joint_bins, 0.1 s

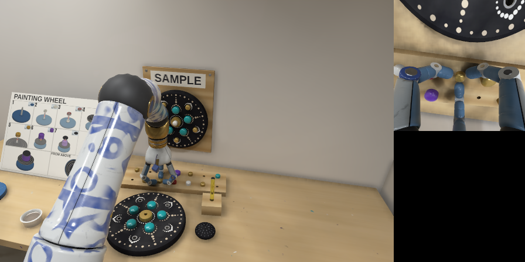R joints -4 42 17 83 -14 57 -61, 575 142 820, -1 0 -100, 7 100 0, 24, tips 0 -20 132, 17 10 132, -17 10 133. Torso joints 434. Base. Camera -44 -263 1377, 82 36 -44, 41 -91 1

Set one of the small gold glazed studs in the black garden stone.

128 128 128 128 128 128 128 45 128 128 128 128 128 128 128 128 128 128 128 128 128
